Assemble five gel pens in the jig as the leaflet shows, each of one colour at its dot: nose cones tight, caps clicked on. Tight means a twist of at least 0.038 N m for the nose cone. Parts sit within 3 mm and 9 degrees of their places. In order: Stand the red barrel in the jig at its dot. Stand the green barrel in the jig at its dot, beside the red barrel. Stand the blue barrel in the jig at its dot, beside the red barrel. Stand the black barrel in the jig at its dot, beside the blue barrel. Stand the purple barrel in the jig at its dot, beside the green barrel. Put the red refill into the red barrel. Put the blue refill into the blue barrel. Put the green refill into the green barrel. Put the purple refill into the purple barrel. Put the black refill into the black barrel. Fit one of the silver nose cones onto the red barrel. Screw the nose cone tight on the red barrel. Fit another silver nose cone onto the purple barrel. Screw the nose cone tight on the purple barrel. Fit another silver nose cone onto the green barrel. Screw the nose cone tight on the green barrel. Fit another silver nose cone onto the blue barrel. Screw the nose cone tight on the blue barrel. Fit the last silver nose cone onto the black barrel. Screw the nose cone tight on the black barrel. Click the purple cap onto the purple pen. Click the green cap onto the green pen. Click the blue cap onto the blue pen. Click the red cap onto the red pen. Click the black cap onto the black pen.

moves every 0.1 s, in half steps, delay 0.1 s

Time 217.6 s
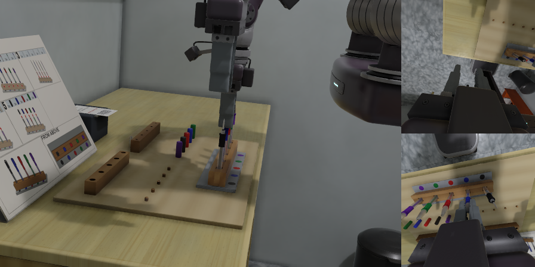C515 R518564502500600500464500407010e554450522 L510533436500600500517500598034e559429449

R504498502500614500500
R502498501500612500500
R502498501500614500500
R502498501500614500500
R502498501498614499500
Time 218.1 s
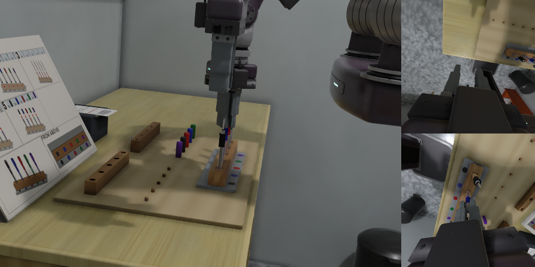C515 R518564503500600501401500484010e554450522 L510533436500600500517501598034e559429449

R502498501497614501500
R502498501499614502500
R504498502500614500500
R502498501500614500500
R502498501500614500500
